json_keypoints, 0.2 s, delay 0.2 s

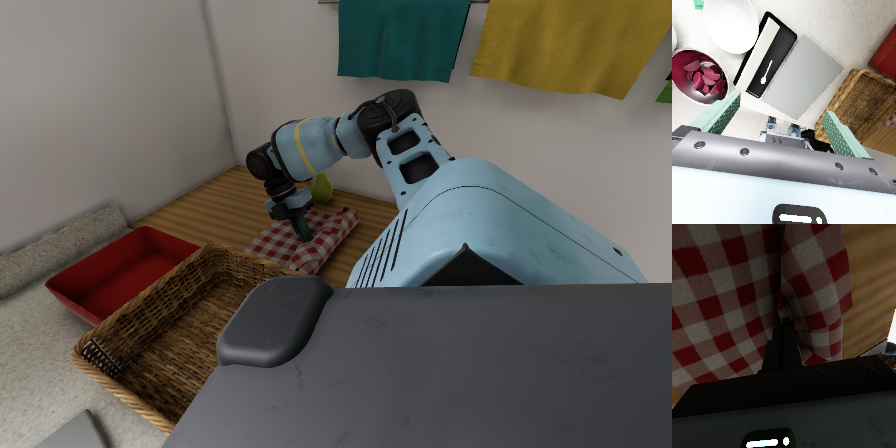R 358 -613 925, -42 6 -91, -90 14 42, 2. L 483 123 1354, 0 0 -100, 0 -100 0, 110. Base. Head -72 36. Camera 109 -83 1390, 25 -77 -59, -95 -31 0
{"right": {"points": [408.5, -620.1, 1033.4, 368.1, -614.3, 920.0, 348.6, -611.3, 929.2]}, "left": {"points": [483.0, 123.5, 1474.4, 483.5, 57.9, 1354.7, 483.2, 187.9, 1354.1]}, "base": [0.0, 0.0, 0.000], "head": [-1.256, 0.629]}

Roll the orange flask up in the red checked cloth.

{"right": {"points": [407.6, -620.4, 1033.4, 372.6, -615.4, 917.5, 342.3, -610.8, 931.7]}, "left": {"points": [483.0, 123.5, 1474.4, 483.6, 57.9, 1354.7, 483.3, 187.9, 1354.1]}, "base": [-0.1, 0.0, 0.000]}
